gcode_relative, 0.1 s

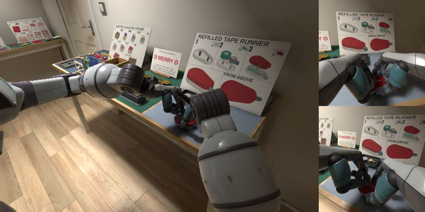R 679 60 24, -14 47 -87, 96 27 0, 23, tips 21 28 153, 22 87 154, 9 55 79. L 671 83 41, 14 -50 -85, -96 -28 0, 0, tips 30 -54 100, 25 -62 154, 8 -55 93. Camera 298 -318 466, 46 69 -57, 80 -60 -7

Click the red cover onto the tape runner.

T1 G91 G1 X-0.4 Y0.3 Z0.9 A0.0 B0.0 C0.0 S7.6
T2 G91 G1 X-2.8 Y10.4 Z7.7
T2 M100 (index) 0.4 1.5 -0.4
